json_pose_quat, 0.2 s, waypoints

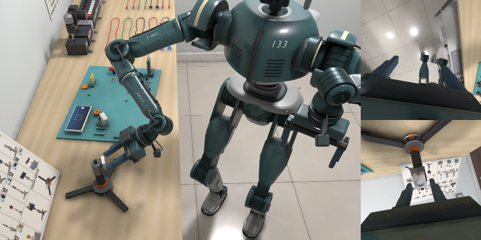R 547 -287 151, 66 -56 -51, 65 76 0, 44. L 387 253 372, 0 0 -100, 0 -100 0, 110. Base. Camera 1003 269 1025, -59 -37 -71, -53 85 0
{"right": {"position": [0.547, -0.287, 0.151], "rotation": [0.466, 0.301, 0.814, -0.171], "gripper": 0.044}, "left": {"position": [0.387, 0.253, 0.372], "rotation": [0.000, -1.000, -0.001, 0.000], "gripper": 0.110}, "base": [0.000, 0.000, 0.000]}

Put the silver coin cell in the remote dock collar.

{"right": {"position": [0.442, -0.356, 0.142], "rotation": [0.333, 0.298, 0.881, -0.153], "gripper": 0.036}, "base": [-0.001, 0.000, 0.000]}
